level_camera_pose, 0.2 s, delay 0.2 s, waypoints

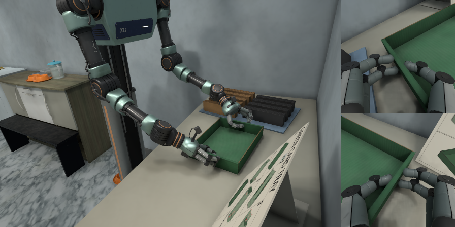R 129 511 645, 86 46 -21, -11 -24 -97, 13, tips 0 -18 130, 12 16 131, -12 7 130. L 306 510 876, 44 46 -77, -90 24 -37, 12, tips 0 18 130, 12 -16 131, -12 -7 130. Base. Camera 547, -4 43 90, 100 9 0
R532628411586546479489476403013t500500500i500500500m500500500 L577627469544546423410524463012t500500500i500500500m500500500 B500500500

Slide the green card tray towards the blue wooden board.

R532626411586546479490476403023t500494500i500506500m500506500 L577626469543546423410524464022t500505500i500494500m500494500
